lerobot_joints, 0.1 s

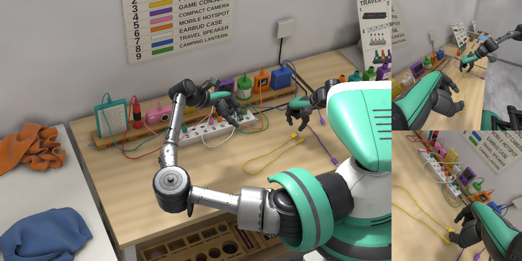R joints 109 54 -106 115 63 -53 51, 532 -125 84, 0 0 -100, 93 36 0, 13, tips 15 26 124, 15 66 125, 7 43 74, -10 40 66, -21 39 59. L joints 94 55 -73 88 131 -74 -4, 499 126 222, -53 -42 -74, -65 76 3, 12, tips 15 -28 125, 15 -66 125, 7 -44 74, -10 -41 66, -21 -39 59. Torso joints 199. Base. Camera -593 770 1324, 67 -31 -67, -41 -91 1
{"right_j1.pos": 109.3, "right_j2.pos": 54.2, "right_j3.pos": -105.9, "right_j4.pos": 115.3, "right_j5.pos": 62.9, "right_j6.pos": -53.4, "right_j7.pos": 50.9, "right_grip.pos": 14, "right_thumb_x.pos": 15.3, "right_thumb_y.pos": 26.4, "right_thumb_z.pos": 124.3, "right_index_x.pos": 15.3, "right_index_y.pos": 66.0, "right_index_z.pos": 125.3, "right_middle_x.pos": 6.7, "right_middle_y.pos": 43.4, "right_middle_z.pos": 73.6, "right_ring_x.pos": -9.7, "right_ring_y.pos": 39.9, "right_ring_z.pos": 65.9, "right_little_x.pos": -21.4, "right_little_y.pos": 39.1, "right_little_z.pos": 59.4, "left_j1.pos": 93.6, "left_j2.pos": 54.6, "left_j3.pos": -73.2, "left_j4.pos": 88.1, "left_j5.pos": 130.8, "left_j6.pos": -74.1, "left_j7.pos": -3.7, "left_grip.pos": 12, "left_thumb_x.pos": 15.2, "left_thumb_y.pos": -28.0, "left_thumb_z.pos": 124.5, "left_index_x.pos": 14.9, "left_index_y.pos": -65.7, "left_index_z.pos": 125.4, "left_middle_x.pos": 6.7, "left_middle_y.pos": -43.6, "left_middle_z.pos": 74.0, "left_ring_x.pos": -10.3, "left_ring_y.pos": -40.5, "left_ring_z.pos": 66.2, "left_little_x.pos": -21.2, "left_little_y.pos": -39.3, "left_little_z.pos": 59.5, "t1.pos": 199.4, "forward.pos": 0.0, "left.pos": 0.0, "turn_left.pos": 0.0}

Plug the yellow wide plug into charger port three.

{"right_j1.pos": 107.3, "right_j2.pos": 55.8, "right_j3.pos": -106.7, "right_j4.pos": 113.7, "right_j5.pos": 62.1, "right_j6.pos": -49.7, "right_j7.pos": 47.2, "right_grip.pos": 15, "right_thumb_x.pos": 15.2, "right_thumb_y.pos": 26.9, "right_thumb_z.pos": 124.3, "right_index_x.pos": 15.3, "right_index_y.pos": 67.5, "right_index_z.pos": 125.7, "right_middle_x.pos": 6.7, "right_middle_y.pos": 43.4, "right_middle_z.pos": 73.8, "right_ring_x.pos": -9.7, "right_ring_y.pos": 40.0, "right_ring_z.pos": 66.0, "right_little_x.pos": -21.0, "right_little_y.pos": 39.2, "right_little_z.pos": 59.3, "left_j1.pos": 91.6, "left_j2.pos": 52.2, "left_j3.pos": -71.8, "left_j4.pos": 85.0, "left_j5.pos": 135.4, "left_j6.pos": -77.1, "left_j7.pos": -7.3, "left_grip.pos": 12, "left_thumb_x.pos": 15.5, "left_thumb_y.pos": -28.0, "left_thumb_z.pos": 124.5, "left_index_x.pos": 15.2, "left_index_y.pos": -66.1, "left_index_z.pos": 124.9, "left_middle_x.pos": 6.6, "left_middle_y.pos": -43.8, "left_middle_z.pos": 74.1, "left_ring_x.pos": -10.4, "left_ring_y.pos": -40.5, "left_ring_z.pos": 66.3, "left_little_x.pos": -21.4, "left_little_y.pos": -39.3, "left_little_z.pos": 58.7, "t1.pos": 199.5, "forward.pos": -0.1, "left.pos": -0.1, "turn_left.pos": 0.0}
